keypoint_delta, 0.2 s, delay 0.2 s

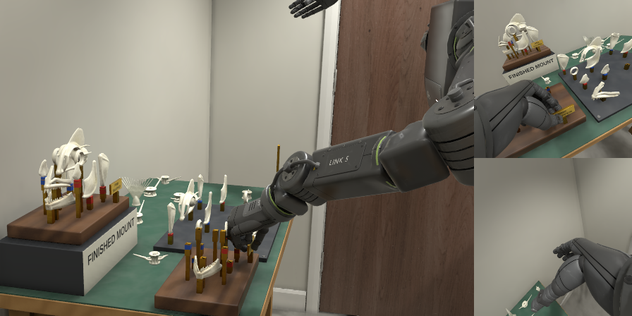R 167 -74 1533, -79 53 -31, -30 11 95, 81, tips 13 -10 103, 18 89 104, 3 90 105, -11 90 102, -24 88 86. L 33 368 923, 5 91 42, 98 4 -20, 4, tips 13 -29 105, 20 -45 106, 5 -45 106, -8 -34 50, -18 -34 45. Base. Camera 424, 1 22 97, 100 -3 0

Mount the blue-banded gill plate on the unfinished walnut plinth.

R500500500500500500500500500 L500500500512501498488500503t500504500i500492500m500492500r500500503l500500501
